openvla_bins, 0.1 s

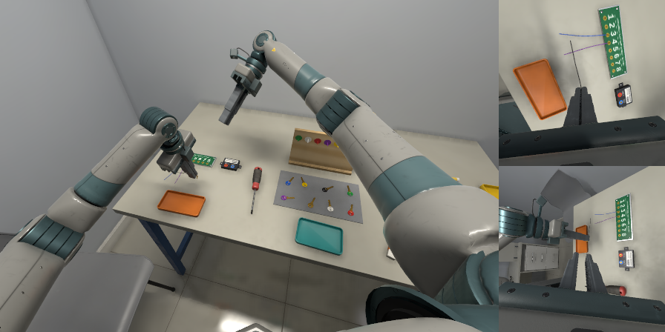R -80 -151 705, -52 84 15, 31 1 95, 16. L -201 28 758, 10 51 85, 36 -82 45, 1. Camera 1442, 0 -69 -72

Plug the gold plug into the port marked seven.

123 132 130 128 128 128 32 128 123 125 140 134 132 1
